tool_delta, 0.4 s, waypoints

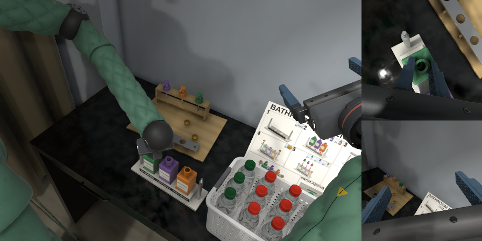R 253 267 381, -3 21 98, 89 -43 12, 110. L -63 762 607, -13 88 45, 96 0 28, 23. Base. Camera 896, 3 71 71, 100 -5 0

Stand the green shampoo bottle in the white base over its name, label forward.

R500500500500500500500 L499499500500499500523 B500500500
